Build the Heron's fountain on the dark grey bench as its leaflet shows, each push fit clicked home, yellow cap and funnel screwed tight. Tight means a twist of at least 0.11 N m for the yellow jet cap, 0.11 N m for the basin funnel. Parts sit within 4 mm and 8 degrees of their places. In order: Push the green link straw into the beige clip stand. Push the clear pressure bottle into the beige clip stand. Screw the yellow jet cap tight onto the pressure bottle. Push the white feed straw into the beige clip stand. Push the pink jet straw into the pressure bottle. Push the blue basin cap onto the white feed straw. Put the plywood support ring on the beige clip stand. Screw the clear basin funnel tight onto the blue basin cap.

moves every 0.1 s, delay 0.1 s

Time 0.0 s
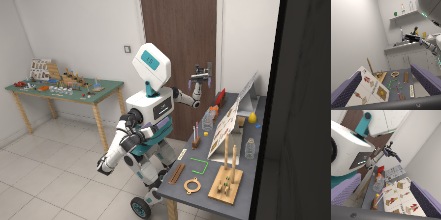C528 R473662529551507586579457457128e393711498 L542656623484510402402512517128e540722700

hold
R500498500 L500498500
R500494500e500494500 L500494500e500494500
R500487500e500487500 L500487500e499487499
R500482500e500481501 L500482500e499482499
R500478500e500478499 L500478500e501477501
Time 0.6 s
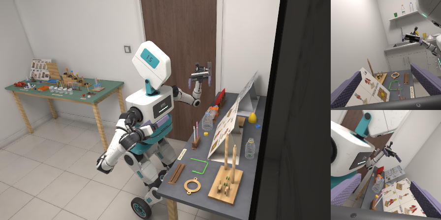C528 R473656529551507586579457457128e393706498 L542650623484510402402512518128e540717700

R500474500e500476497 L500474500e503474503
R500476500e500477498 L500476500e502477502
R500480500e500480500 L500480500e500480500
R500481500e500481500 L500481500e499481499
R500480500e500480500 L500480500e500481499
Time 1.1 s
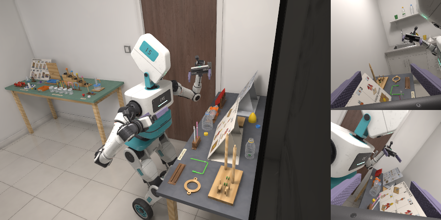C528 R473644529551507586579457457128e393693497 L542638623484510402402512518128e541704701

R500480500e500480500 L500480500e500480500
R500480500e500480500 L500480500e500480500
R500480500e500481500 L500480500e500480500
R500481500e500481500 L500481500e499481500
R500481500e500481500 L500481500e499481500
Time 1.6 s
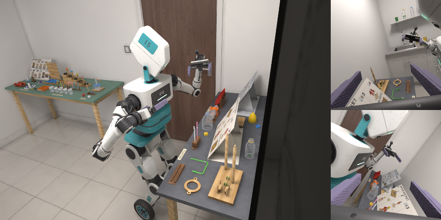C528 R473634529551507586579457457128e393684497 L542628623484510402402512518128e541695701

R500481500e500481501 L500481500e499482499
R500480500e500480500 L500480500e500480499
R500481500e500481501 L500481500e499482499
R500486500e500484503 L500486500e497486497
R500493500e500491503 L500493500e497492497
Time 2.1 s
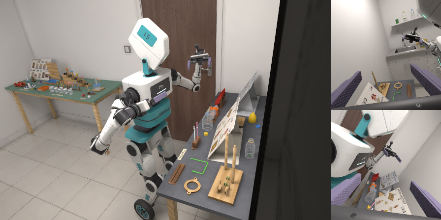C528 R473623529551507586579457457128e393672497 L542617623484510402402512518128e540683700

hold
R500499500 L500499500
hold
hold
hold
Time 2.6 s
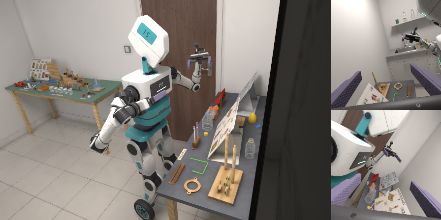C528 R473622529551507586579457457128e393671498 L542616623484510402402512518128e540682700

R504513502494500500460
R508526504487499500460
R510533505484498500460
R510536505482498499460
R510537504482497499460
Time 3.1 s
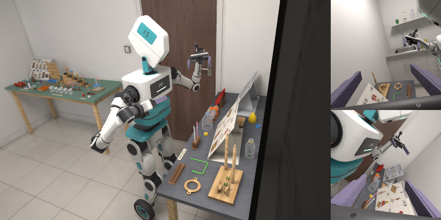C528 R477636532549525583579447469088e394671497 L542616623484510402402512517128e540682700

R510536504482497500460
R510535504482496500460
R511535504482495499460e504494495
R511534504482494499463
R511534503483494499500
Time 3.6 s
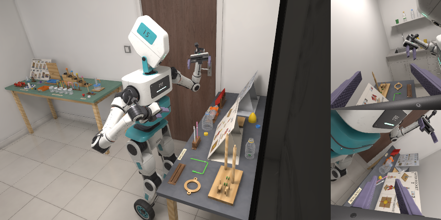C528 R482656534543551574579439497028e397669495 L542616623484510402402512517128e540682700

R512533503483493499500
R512533503483493499500
R512533503483493498500
R513532503483492498500
R514532503484492499500
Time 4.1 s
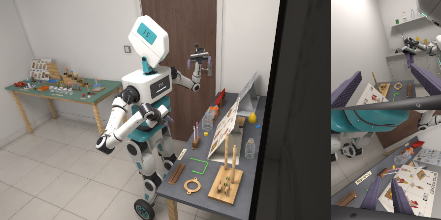C528 R489674536535571560575440528028e405671493 L542616623484510402402512517128e540682700

R514532503484492499500
R515532503484492498500
R516532502483492498500
R517532502483492498500
R517532503484492498500
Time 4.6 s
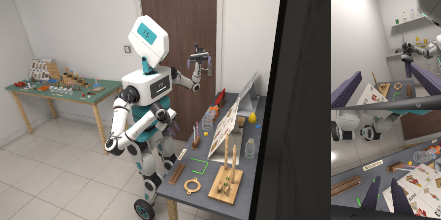C528 R498692538530586541566450557028e417675494 L542616623484510402402512517128e540682700

R518532503484492498500
R519532503483493498500
R519533502483493498500
R519533502483493499500
R520533501483494499500
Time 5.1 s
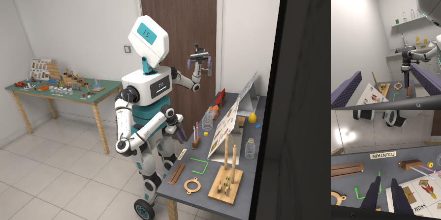C528 R507709540529594519555467577028e426679496 L542616623484510402402512517128e540682700

R519533500482494499500
R518533498482495499500e518512512
R516532497483496499500e516512513
R512527496486496500500
R508520495489497500500e510501503
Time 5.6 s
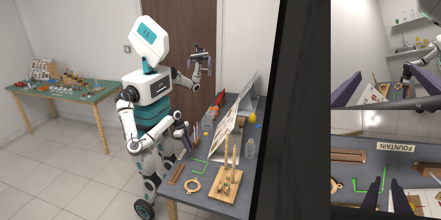C528 R517728539530595490545495589028e439686503 L542616623484510402402512517128e540682700

R504511497e505498499
R501504499
R500500500500500500500
R500500500
R501502500
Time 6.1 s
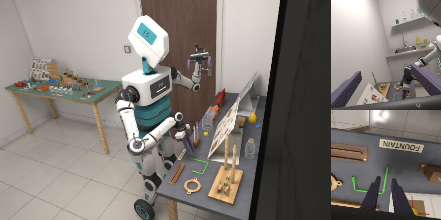C528 R519731539531594485544500590028e441685503 L542616623484510402402512518128e540682700

R503512499
R506521498
R507521498
R506518498
R504515498499500499500
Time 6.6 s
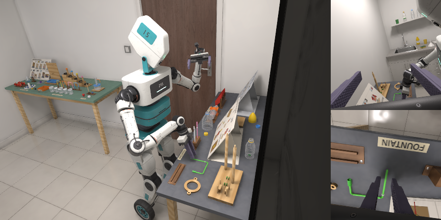C528 R521739538530594485544500590028e440687504 L542616623484510402402512517128e540682700

R504513497
R503508498500500500500
hold
hold
R500500500500500500472
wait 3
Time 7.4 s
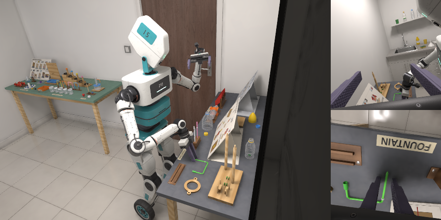C528 R523744537531594485544500590028e440688505 L542616623484510402402512518128e540682700

hold
hold
hold
hold
R500485500
R500470500500501499500
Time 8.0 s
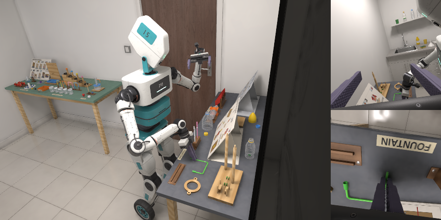C528 R523744537531594485544500590005e440688505 L542616623484510402402512518128e540682700

R501464500502503497500e503493496
R501465500504506495500e499496497
R501471498506509492500
R502478496508511490500
R502481492508512489500
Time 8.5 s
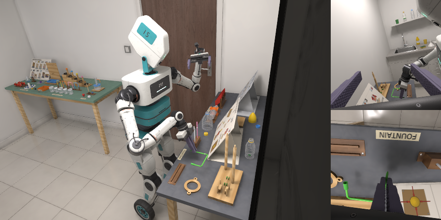C528 R523726537537592487551491585005e440685503 L542616623484510402402512518128e540682700

R501481489508512489500
R500481486508512489500
R499482484508513489500
R498482482508513489500
R498482480508513489500
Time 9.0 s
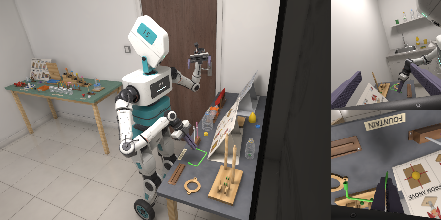C528 R523715529554584491566464566005e425683499 L542616623484510402402512518128e540682700

R497483478508513489500e472498500
R495484477508513490500
R494485475508513490500
R493486474507513489500
R491487474507513489500
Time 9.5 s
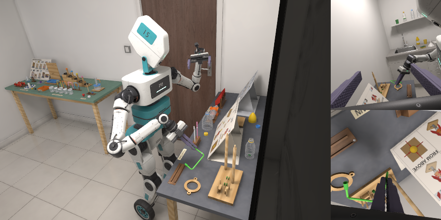C528 R521706516567574489571442540005e408680498 L542616623484510402402512518128e540682700

R490488473508513490500
R489489472509513490500
R488490472508513490500
R486491473508513490500
R485492473508514491500
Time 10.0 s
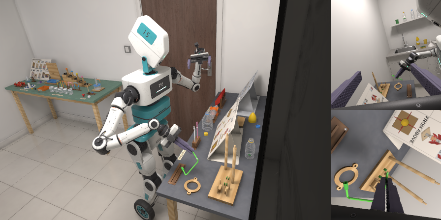C528 R516699501576562482564425512005e390671499 L542616623484510402402512518128e540682700

R484493473508514491500e474487509
R483494473508513490500e474489512
R481495474509513490500e475493515
R480495475509514491500
R479496475509514491500
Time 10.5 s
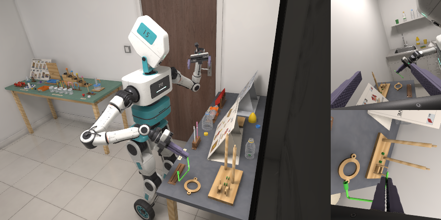C528 R508696488581553474551415486005e378666503 L542616623484510402402512518128e540682700

R477497475508514491500
R476497475508514491500
R477498478508513492500
R485499487505508495500
hold
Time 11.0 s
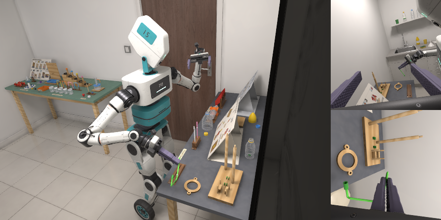C528 R495694474580545461529413459005e369674518 L542616623484510402402512518128e540682700

R500500499
hold
R499500499501501499500
R489499492504506496500
R478498483507511493500
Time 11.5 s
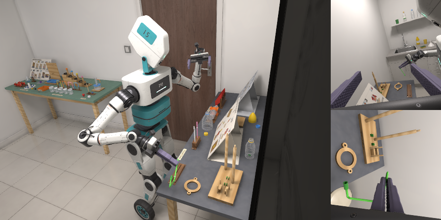C528 R494694472580544459526414457005e368676521 L542616623484510402402512518128e540682700

R472498480509513491500
R471499480509513490500
R470499481508514491500e494510527
R470498482508514491500e496510525
R469498484508514491500
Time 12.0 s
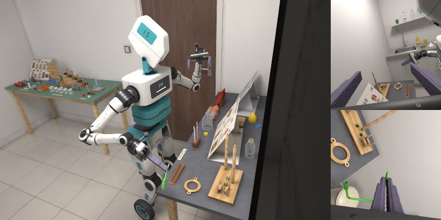C528 R479693461575539447499420439005e364682535 L542616623484510402402512518128e540682700

R468498484508514490500
R467497485508514490500
R467497486508514491500
R466496487508514491500
R465496488508514490500
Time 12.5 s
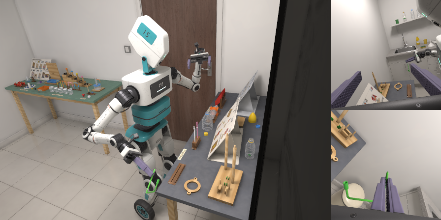C528 R461691452567537435469434431005e364688548 L542616623484510402402512518128e540682700

R465495489507514490500
R465494490507514491500e504506515
R464493490507514491500e504505513
R463493491506515490500e506507513
R463492493506515490500e507508512
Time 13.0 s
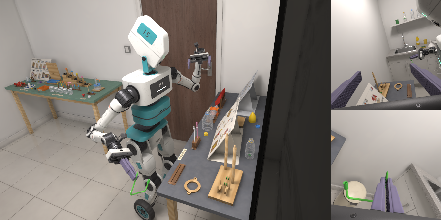C528 R441688446554536424440453435005e366691557 L542616623484510402402512518128e540682700

R463490494506515491500
R462488495505515491500
R462487496505515490500
R462486497504515490500
R462484497503515490500
